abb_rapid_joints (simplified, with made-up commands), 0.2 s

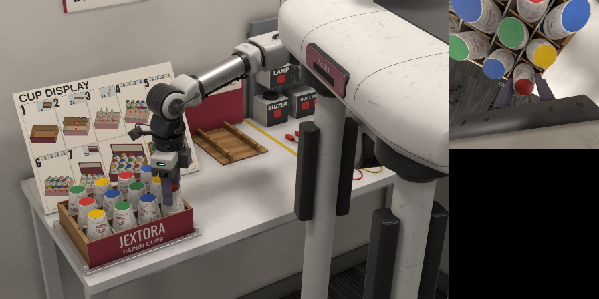R joints 3 103 -95 119 -82 80 52, 480 355 107, 1 0 -100, 88 -47 1, 43. Torso joints 632. Base. Camera -751 534 869, 86 -21 -47, -25 -97 -1
MoveAbsJ [3.0,102.6,-94.8,118.9,-81.7,79.9,52.5], v10, fine, tool0;
g_MoveTo 42.5;
Set_torso [632.1];
Set_base [0.0,0.0,0.0];

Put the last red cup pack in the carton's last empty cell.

MoveAbsJ [2.9,102.1,-95.7,118.9,-82.7,79.3,52.6], v40, fine, tool0;
g_MoveTo 53.5;
Set_base [0.1,0.0,0.0];
